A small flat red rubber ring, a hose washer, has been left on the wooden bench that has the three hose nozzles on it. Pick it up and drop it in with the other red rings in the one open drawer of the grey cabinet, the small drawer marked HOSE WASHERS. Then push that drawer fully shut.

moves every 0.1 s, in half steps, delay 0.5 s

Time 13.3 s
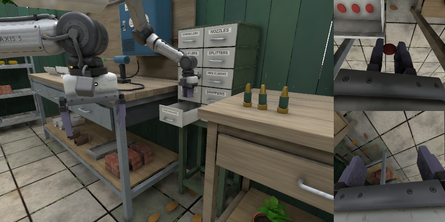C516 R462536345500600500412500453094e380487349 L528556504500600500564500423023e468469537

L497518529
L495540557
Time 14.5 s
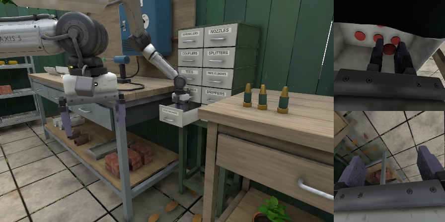C516 R462536345500600500412500453094e380486349 L521584522500600500572500431023e464478530

hold
hold
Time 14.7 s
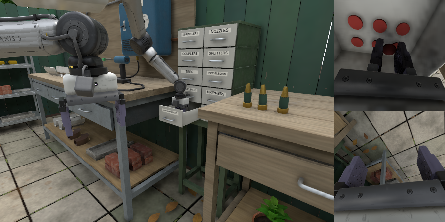C516 R462536345500600500412500453094e380486349 L521589522500600500572500431024e466482527

hold
L500474500
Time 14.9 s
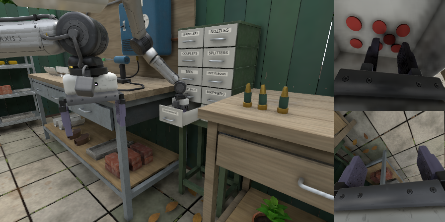C516 R462536345500600500412500453094e380486349 L521590522500600500572500431035e466483526

L500444500
L499422503
L497416499
L493424490
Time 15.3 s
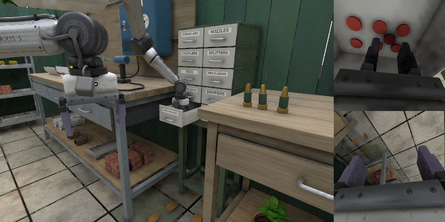C516 R462536345500600500412500453094e380486349 L521590522500600500572500431035e466483526

L487442484
L489468488
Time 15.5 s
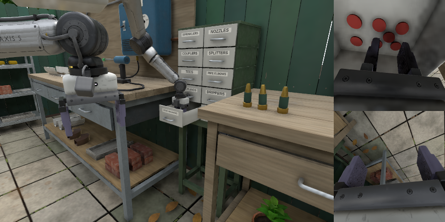C516 R462536345500600500412500453094e380487349 L521588522500600500572500431035e465482527

hold
hold
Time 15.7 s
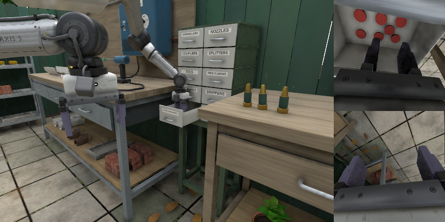C516 R462536345500600500412500453094e380486349 L521578522500600500572500431035e463477531

hold
L473500480509498500500
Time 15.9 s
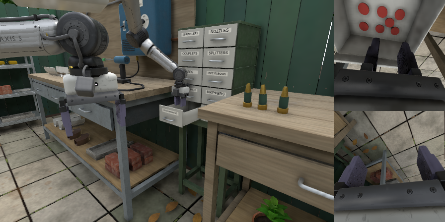C516 R462536345500600500412500453094e380486349 L520570521500600500572500431035e460472535

L448500458517498498500
L425502441523498497500
